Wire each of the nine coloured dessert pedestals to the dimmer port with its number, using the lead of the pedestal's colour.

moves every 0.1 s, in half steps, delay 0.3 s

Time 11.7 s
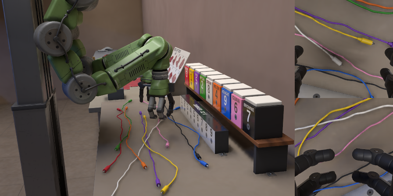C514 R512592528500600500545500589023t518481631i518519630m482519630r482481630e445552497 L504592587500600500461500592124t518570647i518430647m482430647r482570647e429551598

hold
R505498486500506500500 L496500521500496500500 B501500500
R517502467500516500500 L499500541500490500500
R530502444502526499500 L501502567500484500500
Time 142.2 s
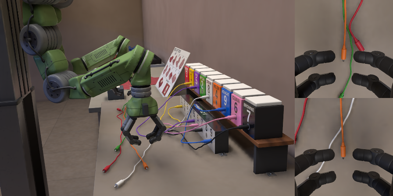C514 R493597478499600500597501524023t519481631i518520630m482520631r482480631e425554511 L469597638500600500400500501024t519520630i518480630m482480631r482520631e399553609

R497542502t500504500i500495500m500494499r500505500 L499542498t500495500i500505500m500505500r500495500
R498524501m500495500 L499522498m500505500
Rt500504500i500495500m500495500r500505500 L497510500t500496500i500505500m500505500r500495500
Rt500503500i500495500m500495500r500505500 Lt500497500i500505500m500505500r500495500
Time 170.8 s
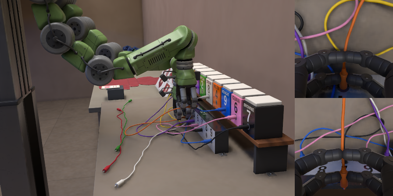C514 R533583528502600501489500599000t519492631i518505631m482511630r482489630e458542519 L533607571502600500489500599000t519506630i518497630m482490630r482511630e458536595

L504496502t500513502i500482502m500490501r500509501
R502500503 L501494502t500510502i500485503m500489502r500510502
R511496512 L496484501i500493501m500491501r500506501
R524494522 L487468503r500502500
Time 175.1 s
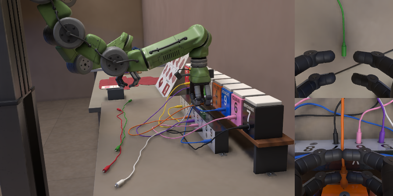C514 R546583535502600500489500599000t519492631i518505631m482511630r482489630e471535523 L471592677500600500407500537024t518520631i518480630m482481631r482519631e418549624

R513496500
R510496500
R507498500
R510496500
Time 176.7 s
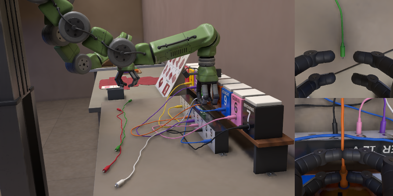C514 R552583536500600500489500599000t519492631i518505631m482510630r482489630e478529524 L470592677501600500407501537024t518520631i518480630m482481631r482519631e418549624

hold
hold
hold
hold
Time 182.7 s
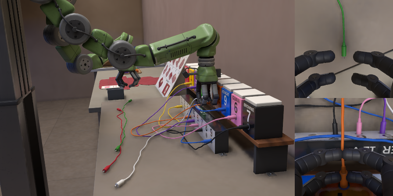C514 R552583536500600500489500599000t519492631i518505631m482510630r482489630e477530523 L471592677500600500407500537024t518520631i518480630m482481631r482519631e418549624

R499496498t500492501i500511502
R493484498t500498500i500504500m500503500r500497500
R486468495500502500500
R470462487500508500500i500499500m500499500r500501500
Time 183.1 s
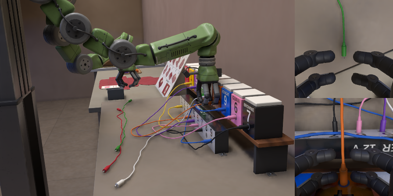C514 R553583536500600500489500599024t519480630i518520630m482520630r482480631e477530524 L471592677500600500407500537024t518520631i518480630m482481631r482519631e418549624

R459466479500516500500
R451478469500526500500
R448490464501534502500
R446498458500538503500
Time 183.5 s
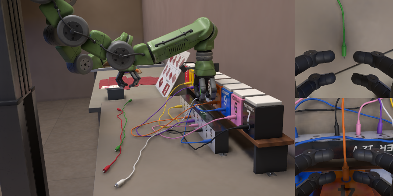C514 R548576533501600500495500600024t519480630i518520630m482520630r482480630e473532522 L471592677500600500407500537024t518520631i518480630m482481631r482519631e418549624

R449502456498538501500
R450506455500538500500
R451508452501540502500
R452510451500540503500
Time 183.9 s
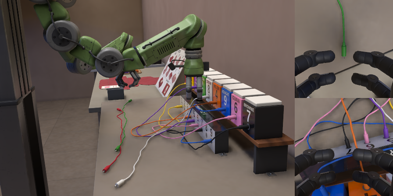C514 R537575525501600500521500598024t519480630i518520630m482520630r482480631e464537518 L471592677500600500407500537024t518520631i518480630m482481631r482519631e418549624

R455510451498538501500
R457510450498538501500
R458510449500538500500
R458512449501538502500
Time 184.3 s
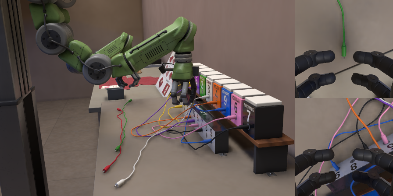C514 R527577515501600500548500588024t519480630i518520630m482520630r482480631e455542514 L471592677500600500407500537024t518520631i518480630m482481631r482519631e418549624

R457512450500538503500
R458512449498538501500
R458512449500538500500
R457512450500538500500
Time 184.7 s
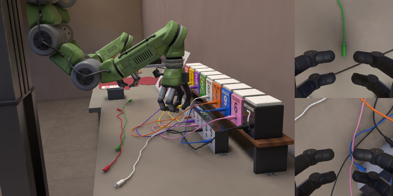C514 R519579504500600500571500570024t519480630i518520630m482520630r482480631e447545511 L471592677500600500407500537024t518520631i518480630m482481631r482519631e418549624

R460510450498538501500
R460512450498538501500
R458512449500540500500
R457512450500540500500
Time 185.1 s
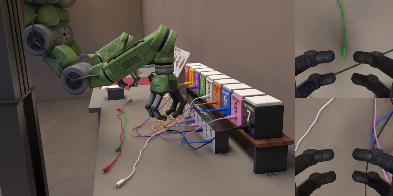C514 R510582493500600500588500547024t519480630i518520630m482520630r482480631e440547509 L471592677500600500407500537024t518520631i518480630m482481631r482519631e418549624

R458510449498538501500
R458510449498538501500
R458512452498538501500
R458512452500538500500
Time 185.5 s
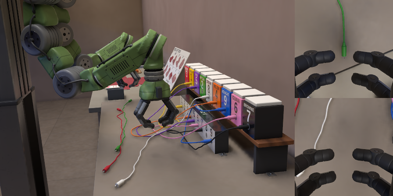C514 R502584482500600500598500520024t519480630i518520630m482520630r482480631e435550508 L471592677500600500407500537024t518520631i518480630m482481631r482519631e418549624

R458510449500538500500
R458510449498538501500
R460512450498538501500
R460512450500538500500
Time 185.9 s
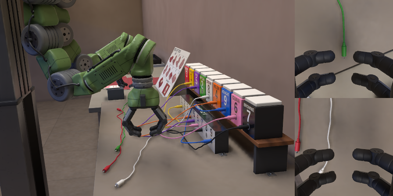C514 R493587471500600501600500491024t519480630i518520630m482520630r482480631e431552507 L471592677500600500407500537024t518520631i518480630m482481631r482519631e418549624

R457510450500538500500
R458510452498538501500
R462510454498536501500
R469508463498528501500
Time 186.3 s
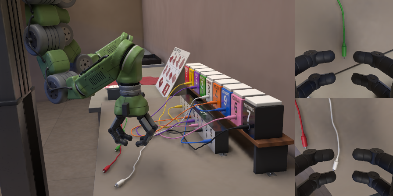C514 R485590460500600501593500463024t519480630i518520630m482520630r482480631e428553505 L471592677500600500407500537024t518520631i518480630m482481631r482519631e418549624

R477504473498520501500
R487500487
hold
R498500501500500500500
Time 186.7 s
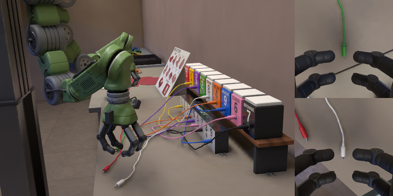C514 R478591452500600500582500443024t519480630i518520630m482520630r482480631e428554504 L471592677500600500407500537024t518520631i518480630m482481631r482519631e418549624

hold
R498502501
R501516504
R503534508
R504558512
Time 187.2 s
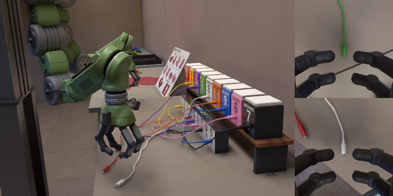C514 R478592452500600500582500443024t519480630i518520630m482520630r482480631e428554504 L471592677500600500407500537024t518520631i518480630m482481631r482519631e418549624

R505572514
R504572512
R502564506t500502500i500498500m500497500r500503500
R500544503t500505500i500495500m500495500r500505500
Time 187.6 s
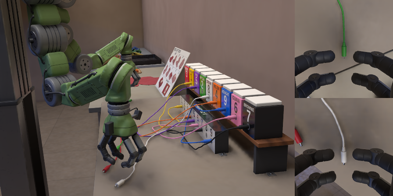C514 R479603454499600500582501443024t519480630i518520630m482520630r482480631e426556506 L471592677500600500407500537024t518520631i518480630m482481631r482519631e418549624

R498526501
R497512500499500498500t500504500i500495500m500495500r500505500
Rt500503500i500495500m500495500r500505500
Rt500503500i500495500m500495500r500505500
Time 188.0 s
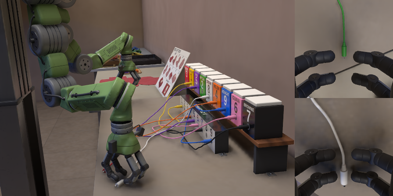C514 R480614455499600500582501443016t519484630i518516630m482516630r482484631e425556508 L471592677500600500407500537024t518520631i518480630m482481631r482519631e418549624

Rt500503500i500495500m500495500r500505500
Rt500503500i500495500m500501500r500499500
Rt500504500i500495500r500499499
Rt500504500i500495500m500501499
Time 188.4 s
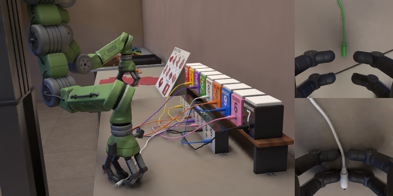C514 R480614454500600500582500443007t519487631i518511630m482512631r482488631e424556508 L471592677500600500407500537024t518520631i518480630m482481631r482519631e418549624

Rt500504500i500495500
Rt500504500i500495500
Rt500505499i500494499
Rt499504497i500493496m500494498r500506498
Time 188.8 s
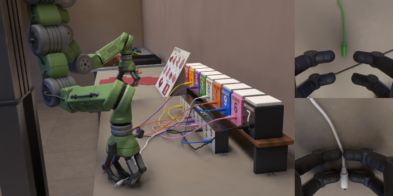C514 R480614454500600500582500443000t519491631i518507631m482513631r482486631e424556508 L471592677500600500407500537024t518520631i518480630m482481631r482519631e418549624

Rt499512491i500481486m500482489r500518489
Rt500519484i500472475m500473480r500527480
Rt500521483i500470472m500471477r500529477
L497498500
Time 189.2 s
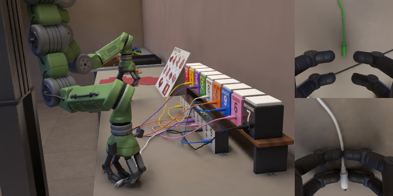C514 R479614455500600500582500443000t518492631i518506631m482511630r482488630e424556508 L471592677500600500407500537024t518520631i518480630m482481631r482519631e418549624

Rm500473479
hold
hold
R500486503
R501470504500498500500
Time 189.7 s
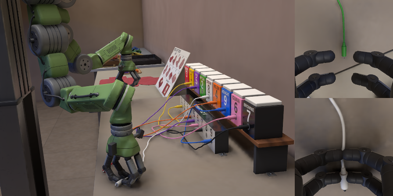C514 R479614455500600500582500443000t518493630i518505631m482510629r482489629e424556508 L471592677500600500407500537024t518520631i518480630m482481631r482519631e418549624

R505458506500486500500
R508452511500472500500
R513454520500466500500
R517456529500462500500
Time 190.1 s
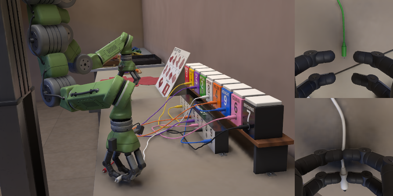C514 R480609455500600500584500446000t518493630i518505631m482510629r482489629e425556508 L471592677500600500407500537024t518520631i518480630m482481631r482519631e418549624

R522462536500460500500
R526468538501462502500
R528474539501462502500
R530478543502462499500
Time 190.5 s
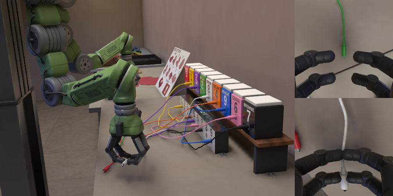C514 R484599461500600499596500471000t518493630i518505631m482510629r482489629e425556508 L471592677500600500407500537024t518520631i518480630m482481631r482519631e418549624

R528480544502462499500
R528482544500462500500
R530484545500460500500
R530484545500460500500
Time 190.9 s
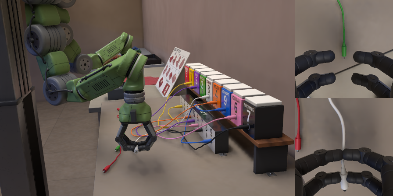C514 R490594470500600499600500499000t518493630i518505631m482510629r482489629e427555508 L471592677500600500407500537024t518520631i518480630m482481631r482519631e418549624

R531484544502462499500
R531484544502462499500
R531484544500462500500
R531486544500462500500
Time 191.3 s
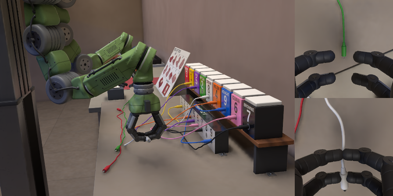C514 R497591480500600499596500529000t518493630i518505631m482510629r482489629e430554509 L471592677500600500407500537024t518520631i518480630m482481631r482519631e418549624

R533488543502462499500
R534490542502462499500
R534490542502462499500
R536492540500462500500
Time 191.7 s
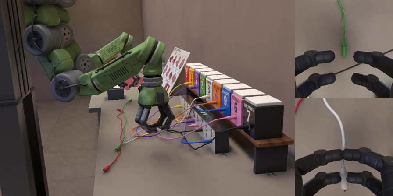C514 R504588490500600499584500555000t518493630i518505631m482510629r482489629e434552510 L471592677500600500407500537024t518520631i518480630m482481631r482519631e418549624

R538494539500462500500
R539496538502462499500
R541498537500462497500
R542502536500462497500
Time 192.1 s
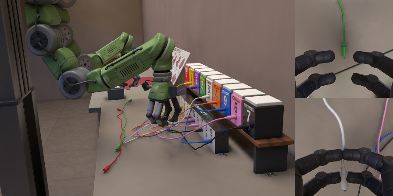C514 R513587499500600499565501576000t518493630i518505631m482510629r482489629e441550511 L471592677500600500407500537024t518520631i518480630m482481631r482519631e418549624

R541508534502462499500
R540516530500460500500
R536526528499462498500
R534532525500462497500
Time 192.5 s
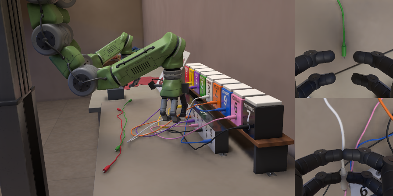C514 R522588507501600499540500592000t518493630i518505631m482510629r482489629e448549512 L471592677500600500407500537024t518520631i518480630m482481631r482519631e418549624

R527540519502462499500
R521546514502462499500
R513548507500464497500
R510544503500468497500
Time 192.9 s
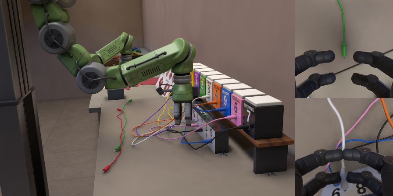C514 R530595513501600499512500599000t518493630i518505631m482510629r482489629e453547514 L471592677500600500407500537024t518520631i518480630m482481631r482519631e418549624

R506538501500480497500
R503532500502492499500
R500518500
hold
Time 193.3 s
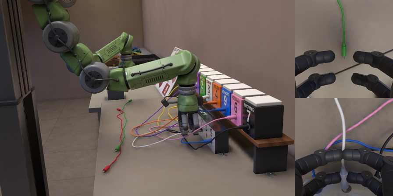C514 R533605514501600500490500599000t518493630i518505631m482510629r482489629e455548514 L471592677500600500407500537024t518520631i518480630m482481631r482519631e418549624

hold
R499498498
hold
R503500500500502500500
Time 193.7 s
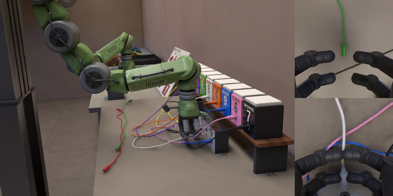C514 R533608514501600501489500599000t518493630i518505631m482510629r482489629e455548514 L471592677500600500407500537024t518520631i518480630m482481631r482519631e418549624

R508502501498504501500
R512502503498504501500
R514500502500504503500
R514500502
R511498502
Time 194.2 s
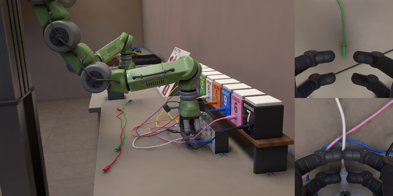C514 R534608514501600500491500600000t518493630i518505631m482510629r482489629e457547514 L471592677500600500407500537024t518520631i518480630m482481631r482519631e418549624

R508498501
R510496500
R513494500
R516494501
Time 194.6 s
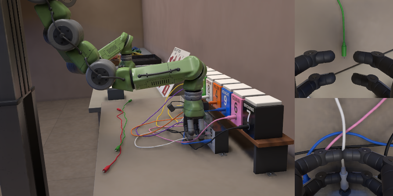C514 R537608515499600500492500600000t518493630i518505631m482510629r482489629e460545514 L471592677500600500407500537024t518520631i518480630m482481631r482519631e418549624

R517496499
R520496500
R521494501
R521494501r500528479
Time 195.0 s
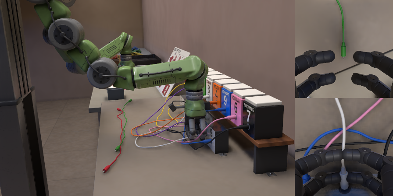C514 R538608515499600500492500600000t518493630i518505631m482510629r482489629e462544514 L470592677500600500407500537024t518520631i518480630m482481631r482519631e418549624

hold
hold
hold
R507496500
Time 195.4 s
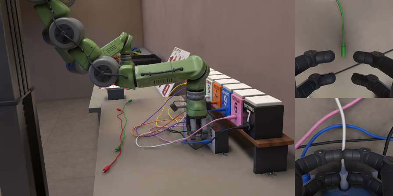C514 R539608515499600500492500600000t518493630i518505631m482510628r482489629e463543515 L470592677500600500407500537024t518520631i518480630m482481631r482519631e418549624

R496496498
R496498498
R497498500500500500500
hold
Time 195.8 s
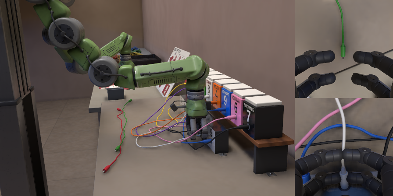C514 R539608515500600500492500600000t518493630i518505631m482510629r482489629e462544515 L470592677500600500407500537024t518520631i518480630m482481631r482519631e418549624

hold
R503498500i500471473
R506498501t500513489i500479482m500480486r500521486
Rt500499497i500498495m500496497r500505497
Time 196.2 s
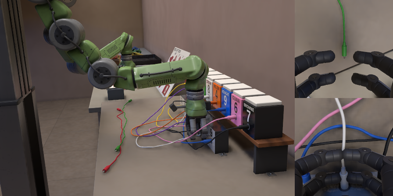C514 R539608515500600500492500600000t518493630i518505631m482510629r482489629e461544515 L471592677500600500407500537024t518520631i518480630m482481631r482519631e418549624

R504496499t500489500i500513499m500508501r500493501
Rt500487501i500516501m500510502r500491502
R502494499t500488502i500517502m500510502r500490502
R494484499t500495500i500508501m500506501r500494501
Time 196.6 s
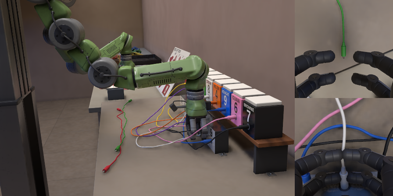C514 R539608515500600500492500600000t518491630i518505629m482511629r482488629e462544515 L470592677500600500407500537024t518520631i518480630m482481631r482519631e418549624

R489470498i500502500m500502500r500498500
R478458497500508500500t500501500m500499500r500501500
R471452495501516502500m500499500
R465456494501526502500i500499500
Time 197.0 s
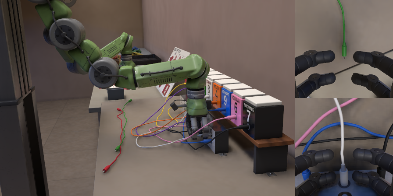C514 R539606515501600500492501600026t518479631i518521631m482521631r482479631e461544515 L471592677500600500407500537024t518520631i518480630m482481631r482519631e418549624

R462464494500534500500t500501500
R458472494500538500500
R456476496501538502500
R452480496500538503500
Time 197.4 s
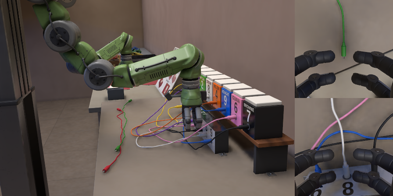C514 R533596514501600500507500600024t518480631i518520630m482520630r482480631e455546514 L471592677500600500407500537024t518520631i518480630m482481631r482519631e418549624

R449486496500538503500
R449492499501540502500
R449494499500540500500
R449496499500538500500
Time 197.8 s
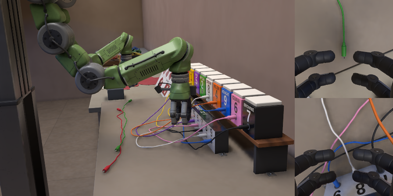C514 R524591514501600500534500594023t518481631i518520630m482520630r482480631e448549514 L471592677500600500407500537024t518520631i518480630m482481631r482519631e418549624

R449498499501536502500
R447500500501538502500
R447500500500538503500
R447502500498538501500
